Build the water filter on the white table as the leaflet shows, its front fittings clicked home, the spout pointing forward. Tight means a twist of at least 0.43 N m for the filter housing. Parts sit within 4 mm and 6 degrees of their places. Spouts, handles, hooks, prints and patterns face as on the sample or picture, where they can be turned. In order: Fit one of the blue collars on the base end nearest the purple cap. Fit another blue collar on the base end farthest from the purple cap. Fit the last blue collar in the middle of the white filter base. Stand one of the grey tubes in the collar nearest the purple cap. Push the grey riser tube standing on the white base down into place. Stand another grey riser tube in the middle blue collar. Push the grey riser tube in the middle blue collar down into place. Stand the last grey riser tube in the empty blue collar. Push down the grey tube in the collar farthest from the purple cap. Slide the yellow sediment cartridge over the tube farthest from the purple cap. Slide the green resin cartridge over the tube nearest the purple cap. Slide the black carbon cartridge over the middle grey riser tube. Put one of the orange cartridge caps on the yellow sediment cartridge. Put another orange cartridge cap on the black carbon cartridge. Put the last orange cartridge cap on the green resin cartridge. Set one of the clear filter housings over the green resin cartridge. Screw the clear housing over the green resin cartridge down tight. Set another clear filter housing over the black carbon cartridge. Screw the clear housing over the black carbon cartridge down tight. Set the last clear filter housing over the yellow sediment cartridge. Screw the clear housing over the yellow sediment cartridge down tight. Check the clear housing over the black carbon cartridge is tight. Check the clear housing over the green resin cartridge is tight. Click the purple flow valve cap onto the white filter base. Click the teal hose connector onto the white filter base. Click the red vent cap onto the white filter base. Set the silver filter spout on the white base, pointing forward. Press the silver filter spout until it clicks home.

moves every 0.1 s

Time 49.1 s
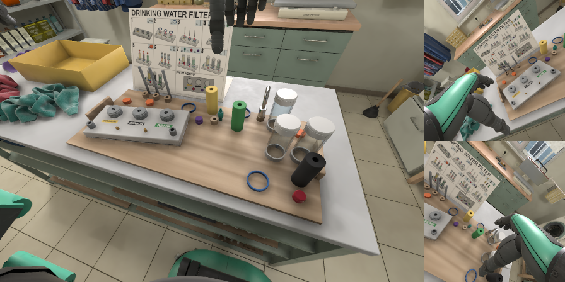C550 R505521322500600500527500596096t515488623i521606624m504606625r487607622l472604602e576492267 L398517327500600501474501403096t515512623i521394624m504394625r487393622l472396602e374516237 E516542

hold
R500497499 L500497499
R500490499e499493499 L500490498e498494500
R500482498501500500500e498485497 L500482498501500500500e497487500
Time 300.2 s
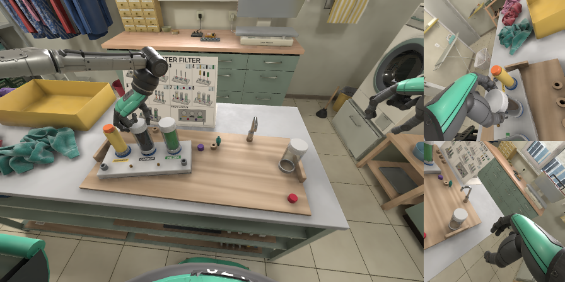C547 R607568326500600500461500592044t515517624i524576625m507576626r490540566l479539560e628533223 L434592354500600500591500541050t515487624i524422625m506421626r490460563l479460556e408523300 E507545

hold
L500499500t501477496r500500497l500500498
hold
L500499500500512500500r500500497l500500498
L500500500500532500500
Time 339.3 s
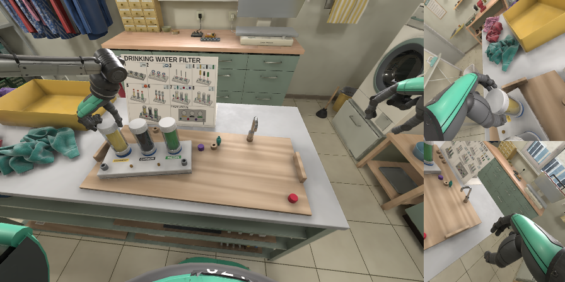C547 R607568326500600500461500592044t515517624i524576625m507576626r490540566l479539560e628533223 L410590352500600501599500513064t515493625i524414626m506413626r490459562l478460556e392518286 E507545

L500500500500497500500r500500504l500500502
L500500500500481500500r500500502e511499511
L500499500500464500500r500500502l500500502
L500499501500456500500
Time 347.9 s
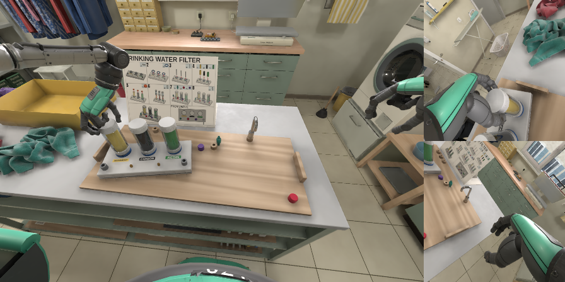C547 R607568326500600500461500592044t515517624i524576625m507576626r490540566l479539560e628533223 L410590352500600501568499573058t515490625i524418626m506417625r491460566l479461560e400521294 E507545

Lt500496500i500505500m501505500
Lt500496500i500505500m501502500
Lt500501500i499500500
Lt500492499i499503499m500504499r500500499l500500499
Lt501484498i499507499m499508498r500500497l500500497
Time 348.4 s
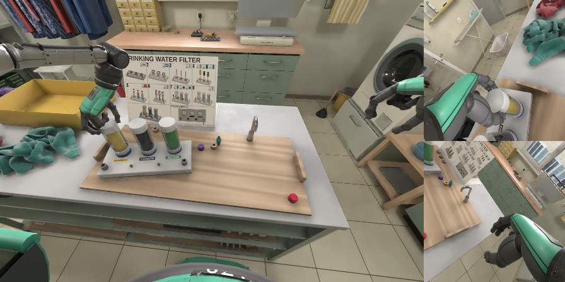C547 R607568326500600500461500592044t515517624i524576625m507576626r490540566l479539560e628533223 L410590352500600501568499573053t515487624i524420625m507420625r491460565l479461559e400521294 E507545

Lt501478496i499511498m499511497
Lt501479497i499511499r500500497l501500497
Lt501478496i499513498m500513497r499500497l501499497
L500499500i499512499
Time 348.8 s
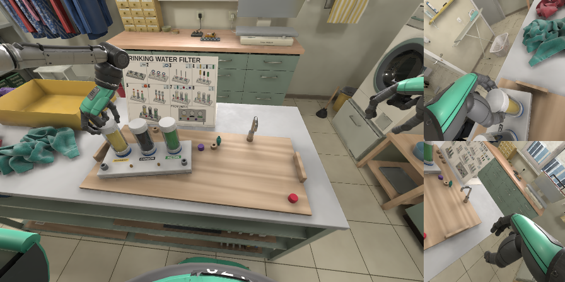C547 R607568326500600500461500592044t515517624i524576625m507576626r490540566l479539560e628533223 L410590352500600501568499573050t515486624i524421625m506420625r490460561l479461555e400521294 E507545

Lr500500497l500500498
Lr500499497l500500498
L500499500500503500500
L500500500500519500500
L500500500500536500500r500499498l500499498
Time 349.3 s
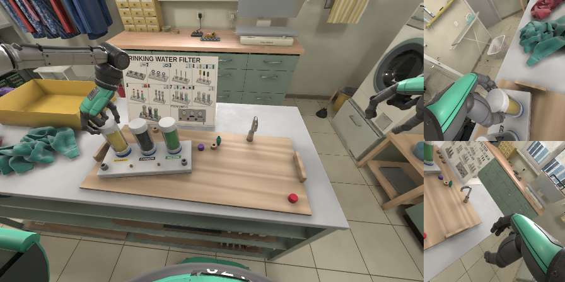C547 R607568326500600500461500592044t515517624i524576625m507576626r490540566l479539560e628533223 L410590352499600501576500564050t515486624i524421625m506420625r490459558l479460553e399520293 E507545

L500500500500545500500e483492483
L501500500500543500500t501483498i499509499m500509498l500500499
L501500500500527500500t500494500i500503500m500503500r500500501l500500501
Lt500501500i500499500m500499500
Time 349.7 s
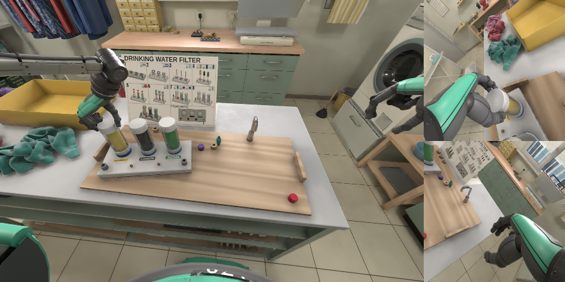C547 R607568326500600500461500592044t515517624i524576625m507576626r490540566l479539560e628533223 L410590352500600501599500514051t516487624i524421626m506420625r490459557l478460552e392518286 E507545

Lt499501500i500499500m500499500r500501501l500500501
Lt499501500i500498500m500498500
Lt500502500i500498500m500498500
Lt500505500i500495500m500495500r500500501l501500501
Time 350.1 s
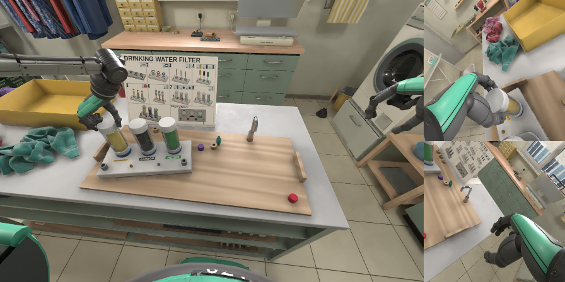C547 R607568326500600500461500592044t515517624i524576625m507576626r490540566l479539560e627533223 L410590352500600501599500513056t515488624i524418626m506417625r490459558l478460553e392518286 E507545

Li500495500m500494500r500500504l500500503
Li500497500m500497500r500501504
Lr500502503l500501502
L500499499500497500500r500501503l500500502
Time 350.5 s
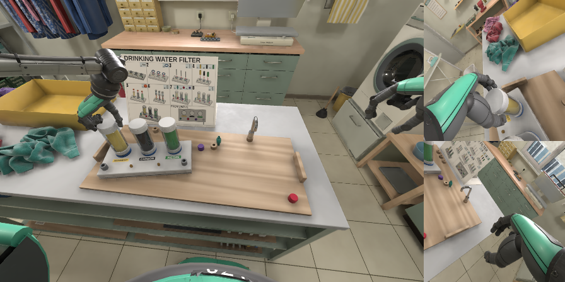C547 R607568326500600500461500592044t515517624i524576625m507576626r490540566l479539560e628533223 L410590352500600501599500513064t515493624i524414626m506413625r490460562l478460555e392518286 E507545

L499499499500481500500
L499500500500464500500l500500502e519501519
L500500501500456500500r500499503l501501503
L500499501500457500500t499500500
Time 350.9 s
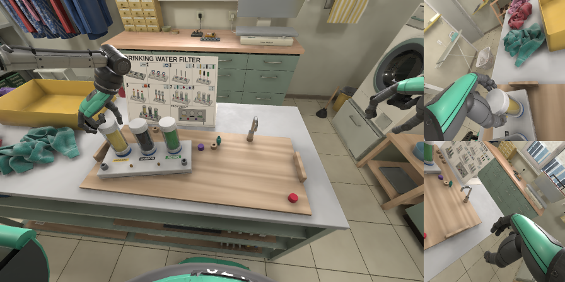C547 R607568326500600500461500592044t515517624i524576625m507576626r490540566l479539560e628533223 L410590352500600501584500555065t516493624i524414626m506413625r490461564l478461558e398519292 E507545

L500499500500473500500r500499501
hold
hold
Lt500497500i500502500m501503500
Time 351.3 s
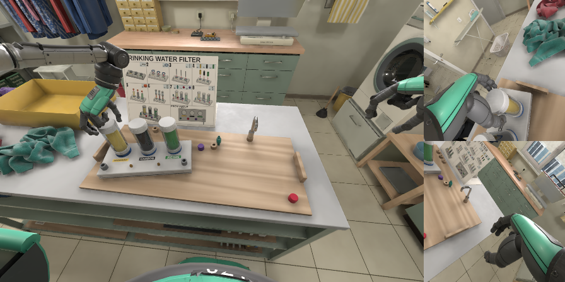C547 R607568326500600500461500592044t515517624i524576625m507576626r490540566l479539560e628533223 L410590352499600501568500573065t515493624i524414626m506413625r491460566l479461559e400520294 E507545

Lt500495500i500504500m501505500
Li500504500m500505500
Lt500496500i500504500m500505500
Lt500496500i500505500m500505500
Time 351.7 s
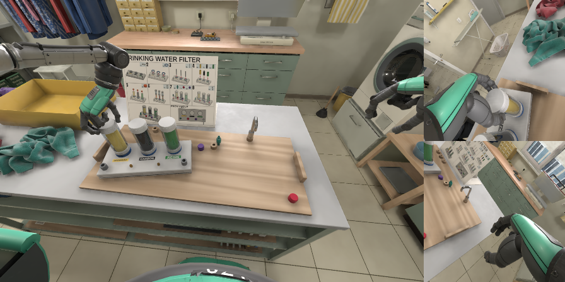C547 R607568326500600500461500592044t515517624i524576625m507576626r490540566l479539560e628533223 L410590352499600501569500573054t515488624i524419626m506419626r491460566l479461559e400520294 E507545

Lt500496500i500505500m500501500
Lt501500500i500501500
Lt501492499i499503499m500504499l500500499
Lt501483498i499507499m500509498r500500497l500500497
Lt501477496i499510498m500511497l501500497
Lt501479497i499510499
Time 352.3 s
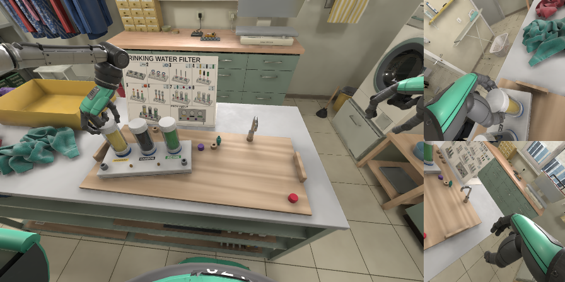C547 R607568326500600500461500592044t515517624i524576625m507576626r490540566l479539560e628533223 L410590352499600501569500573051t515486624i524420625m506420625r491460563l479461557e400520294 E507545

Lt502478496i499512498m500512497r499500497l501499497
Li499512499
Lr500500497
Lr500499497l500500498
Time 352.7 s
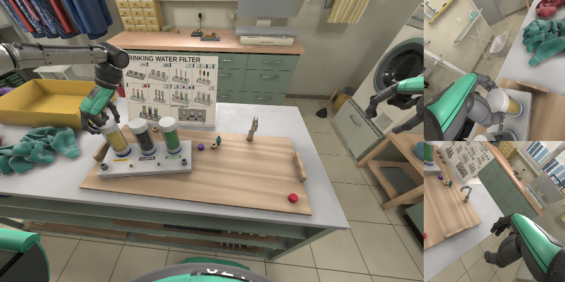C547 R607568326500600500461500592044t515517624i524576625m507576626r490540566l479539560e628533223 L410590352499600501569500573051t515486624i524420625m507420625r490460560l479460554e400521294 E507545

L500499500500503500500
L500500500500519500500
L500500500500536500500t501478496r500499498l500499498e487492487
L500500500500544500500
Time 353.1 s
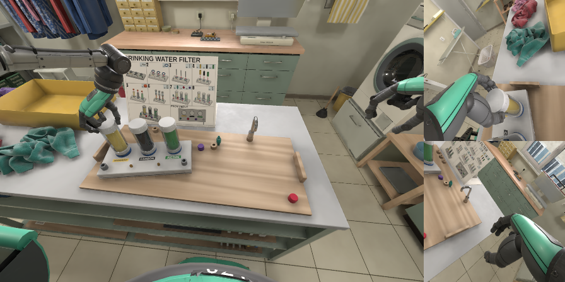C547 R607568326500600500461500592044t515517624i524576625m507576626r490540566l479539560e627533223 L410590352500600501590500544051t515486624i524420625m507420625r490459558l479460552e397519291 E507545

L500500500500543500500t501483498i499509499m500509499l500500499
L500500500500527500500t500494500i500503500m500503500r500500501l500501501
Lt500501500i500499500m500499500r500501501
L500500501500501500500i500499500
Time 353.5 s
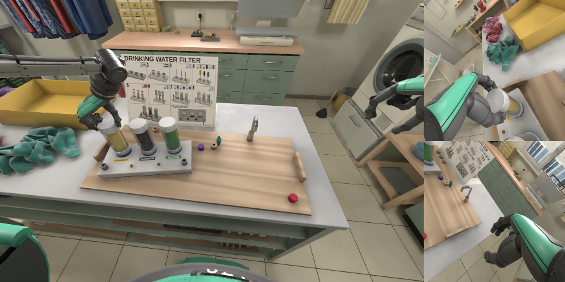C547 R607568326500600500461500592044t515517624i524576625m507576626r490540566l479539560e628533223 L410590352500600501599500513054t516488624i524419625m506419625r490459558l478460552e392519286 E507545

Lt500501500i500498500m500498500
L500500500t500502500i500498500m500498500
Lt500506500i500495500m500494500r500500501l501500501
Lt500505500r500500504l501500503
Lt500503500i500497500m500497500r500501504l501501503
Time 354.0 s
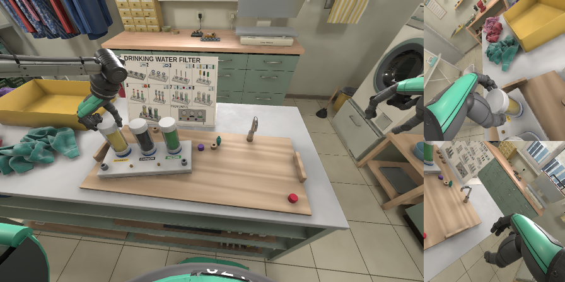C547 R607568326500600500461500592044t515517624i524576625m507576626r490540566l479539560e628533223 L410590352500600501599500513063t515492624i524414626m506414625r490459559l479460554e392519286 E507545

Lr500502503l500501503
L500500500500497500500r500501503l500501502
L500500500500481500500l500500502e511499511
L500500500500463500500
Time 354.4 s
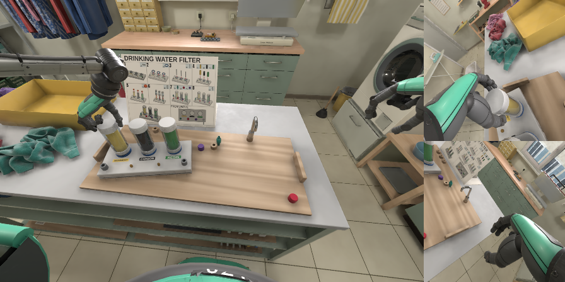C547 R607568326500600500461500592044t515517624i524576625m507576626r490540566l479539560e628533223 L410590352500600501597500524065t515493624i524414626m506413625r491461564l479462557e394518288 E507545

L500499501500456500500r500500502l500500502
L500499501500458500500e518505517
L500499500500473500500r500499501
Lr499499501l500499501
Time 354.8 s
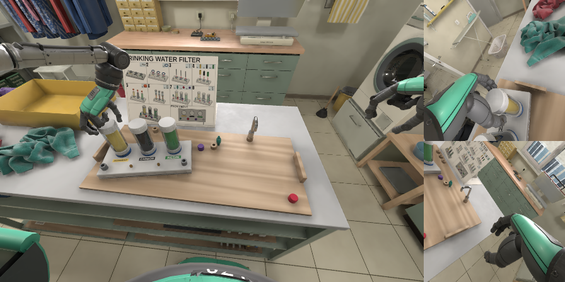C547 R607568326500600500461500592044t515517624i524576625m507576626r490540566l479539560e627533222 L410590352499600501569500572065t515493624i524414626m506413625r491461565l479462559e400520294 E507545

L500500499500499499500
Lt500497500i500502500m500503500
Lt500495500i500505500m500505500
Lm500505500
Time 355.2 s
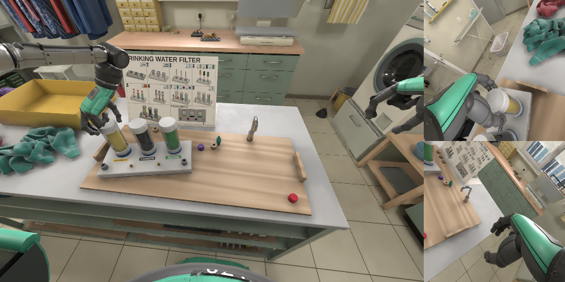C547 R607568326500600500461500592044t515517624i524576625m507576626r490540566l479539560e628533223 L410590352500600501568499573060t515491624i524416626m506416625r490460566l478461560e400520294 E507545

Lt500495500i500505500m500505500
Lt500496500i500505500m500501500
Lt500496500i500499500
L500499500i500501500m500502500
Lt500489499i499505500m500507499r500500498l501500498
Lt501481497i499511499m500511498r500500497
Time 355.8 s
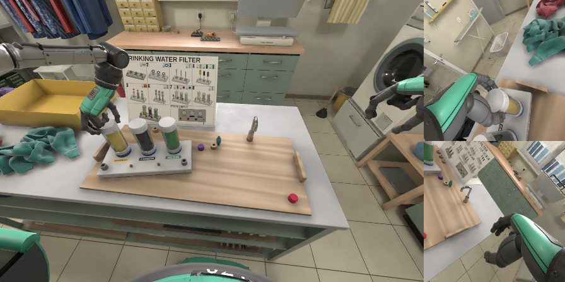C547 R607568326500600500461500592044t515517624i524576625m507576626r490540566l479539560e628533223 L410590352500600501568499573053t515486624i524419626m506419626r490460566l478461559e400520294 E507545

Lt501479496i499512498m500511497l501500497
Lt501478496i499513498m500513497r500500497
Lr500500497l501500498
Ll501500498
Lr500500497l500500498
hold
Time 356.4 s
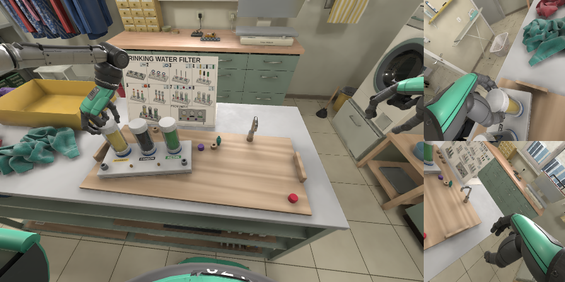C547 R607568326500600500461500592044t515517624i524576625m507576626r490540566l479539560e628533223 L410590352500600501568499573050t515486624i524421625m506420625r490460560l479461555e400520294 E507545

L500499500500503500500r500499497l500500498
L500500500500519500500
L500500500500537500500r500499498l500499498
L500500500500545501500e482491481
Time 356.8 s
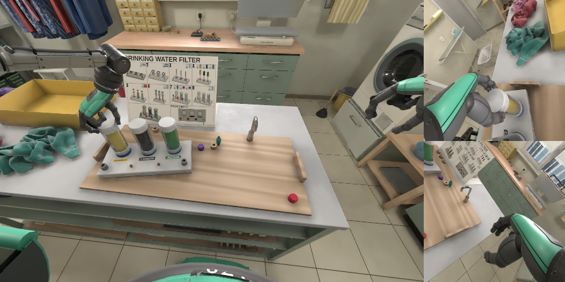C547 R607568326500600500461500592044t515517624i524576625m507576626r490540566l479539560e627533223 L410590352500600501590499543050t515486624i524421625m506420625r490459558l478460552e397519291 E507545

L500500500500543501500t501483497i499509499m500509498r500499499
L500500500500526500500t500494500i500503500m500503500r500500501
L500500500500509500500t500501500i500499500m500499500l500501501
Li500499500m500498500
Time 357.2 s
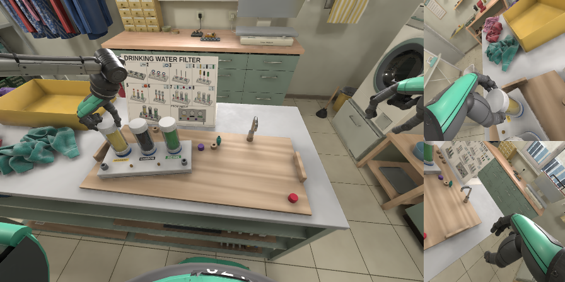C547 R607568326500600500461500592044t515517624i524576625m507576626r490540566l479539560e628533223 L410590352500600501599500512053t516488624i524419625m506419625r490459558l478460553e392518286 E507545

L501500500t499501500i500498500m500498500
Lt500502500i500498500m500498500
Lt500506500i500494500m500495500r500500501l501500501
Lt500505500i500495500m500494500r500500502l500500503
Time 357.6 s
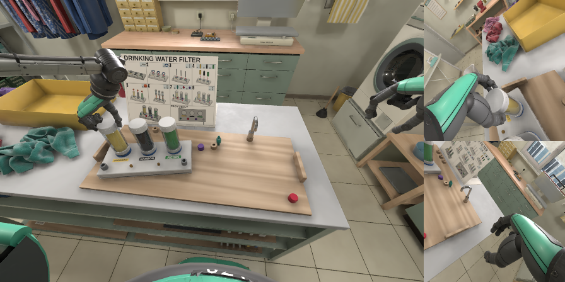C547 R607568326500600500461500592044t515517624i524576625m507576626r490540566l479539560e628533223 L410590352500600501599500513061t515491624i524415626m506415625r490459559l478461553e392518286 E507545

Lt500503500i500497500m500497500l501500503
Lr500500502
L500500500500497500500r500500502l501500502
L499499500500481500500r500500502
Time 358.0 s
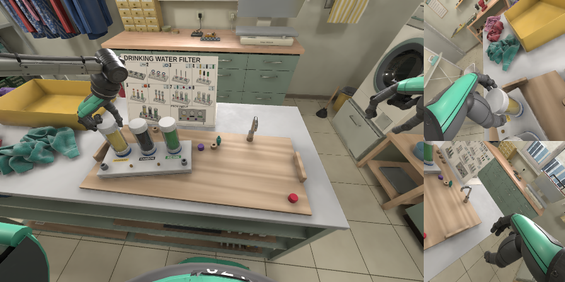C547 R607568326500600500461500592044t515517624i524576625m507576626r490540566l479539560e628533223 L410590352500600501598500518065t515493624i524413625m506413625r490459562l479461557e392518286 E507545

L499499500500464500500r500500502l500500502
L500500500500456500500r500500502l500500502e521504521
L500500501500457500500r500500502
L500499500500473500500r500500502l500500502
